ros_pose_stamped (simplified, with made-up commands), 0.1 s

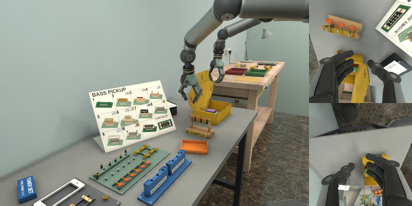R 649 -222 189, 1 20 -98, -100 3 0, 28, tips 0 -23 145, 23 22 147, 0 22 147, -23 22 146. L 619 206 176, 3 -20 -98, 99 15 0, 33, tips 0 26 145, 23 -25 146, 0 -24 146, -23 -24 147. Base. Camera 111 1217 516, 57 -76 -31, -81 -59 -4
right_pose: {position: {x: 0.6493, y: -0.2218, z: 0.1887}, orientation: {x: -0.692, y: 0.714, z: 0.071, w: 0.075}}
right_gripper: {position: 0.0277}
right_thumb: {thumb_x: 0.0000, thumb_y: -0.0234, thumb_z: 0.1451}
right_index: {index_x: 0.0230, index_y: 0.0218, index_z: 0.1466}
right_middle: {middle_x: 0.0000, middle_y: 0.0220, middle_z: 0.1468}
right_ring: {ring_x: -0.0230, ring_y: 0.0219, ring_z: 0.1464}
left_pose: {position: {x: 0.6194, y: 0.2062, z: 0.1757}, orientation: {x: 0.650, y: 0.753, z: -0.068, w: 0.077}}
left_gripper: {position: 0.0328}
left_thumb: {thumb_x: 0.0000, thumb_y: 0.0264, thumb_z: 0.1450}
left_index: {index_x: 0.0230, index_y: -0.0249, index_z: 0.1463}
left_middle: {middle_x: 0.0000, middle_y: -0.0241, middle_z: 0.1465}
left_ring: {ring_x: -0.0230, ring_y: -0.0236, ring_z: 0.1467}
base: {forward: 0.0000, left: 0.0000, turn_left: 0.000}

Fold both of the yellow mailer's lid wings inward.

right_pose: {position: {x: 0.6492, y: -0.2215, z: 0.1855}, orientation: {x: -0.692, y: 0.714, z: 0.072, w: 0.074}}
right_gripper: {position: 0.0285}
right_thumb: {thumb_x: 0.0000, thumb_y: -0.0239, thumb_z: 0.1452}
right_index: {index_x: 0.0230, index_y: 0.0222, index_z: 0.1462}
right_middle: {middle_x: 0.0000, middle_y: 0.0223, middle_z: 0.1469}
right_ring: {ring_x: -0.0230, ring_y: 0.0218, ring_z: 0.1461}
left_pose: {position: {x: 0.6562, y: 0.2061, z: 0.1853}, orientation: {x: 0.707, y: 0.699, z: -0.075, w: 0.077}}
left_gripper: {position: 0.0268}
left_thumb: {thumb_x: 0.0000, thumb_y: 0.0214, thumb_z: 0.1440}
left_index: {index_x: 0.0230, index_y: -0.0225, index_z: 0.1464}
left_middle: {middle_x: 0.0000, middle_y: -0.0218, middle_z: 0.1465}
left_ring: {ring_x: -0.0230, ring_y: -0.0206, ring_z: 0.1467}
base: {forward: 0.0000, left: 0.0001, turn_left: 0.000}
